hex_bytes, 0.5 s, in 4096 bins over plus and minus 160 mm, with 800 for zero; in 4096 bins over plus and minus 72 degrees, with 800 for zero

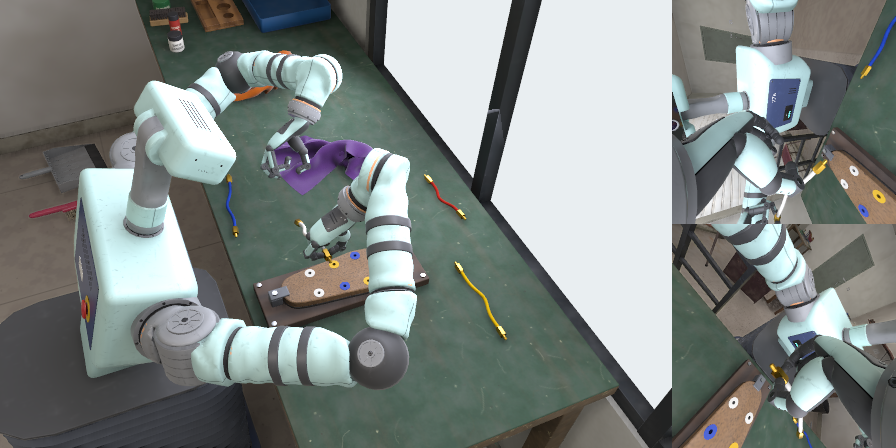R -20 875 723, -6 99 16, -93 0 -37, 3, tips 15 28 90, 16 48 91, 5 38 53. L -91 858 904, 21 81 -55, 93 2 37, 18, tips 14 -18 91, 14 -61 91, 5 -37 63. Base. Camera 1084, 0 74 67, 100 0 0

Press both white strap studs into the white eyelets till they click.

800800800800800800FFF80E8037FA8057F07FC80080080081C829A0796566A79EB5E800800800800800800800800800800800800
